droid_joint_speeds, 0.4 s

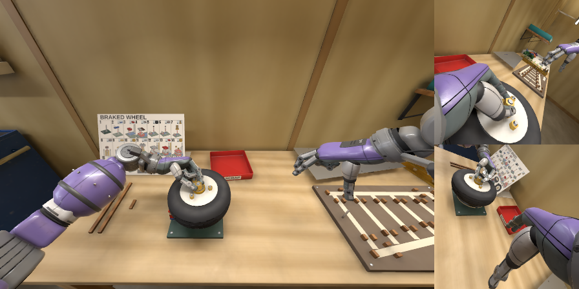R joints 48 64 -2 123 87 -87 -7, 416 -266 1070, 0 0 -100, 70 71 0, 96, tips 15 -12 123, 23 106 124, 6 106 125, -10 40 66. L joints 65 40 -41 86 117 -68 2, 471 62 1000, -58 -68 -45, -76 65 0, 6, tips 16 -31 125, 16 -60 125, 7 -45 63, -11 -43 56. Torso joints 455. Base. Head 0 34. Camera 165 0 1359, 83 0 -57, 0 -100 0

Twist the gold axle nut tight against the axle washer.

[0.00, 0.00, 0.00, 0.00, 0.00, 0.00, 0.00, 0.00, 0.000, 0.000, 0.000, 0.000, 0.000, 0.000, 0.000, 0.000, 0.000, 0.000, 0.000, 0.000, 0.22, -0.24, -0.08, -0.43, 0.07, -0.47, -0.28, 1.00, 0.000, 0.000, 0.000, 0.000, 0.000, 0.000, 0.000, 0.000, 0.000, 0.000, 0.000, 0.000, 0.000, 0.000, 0.000, 0.000, 0.00, 0.00]
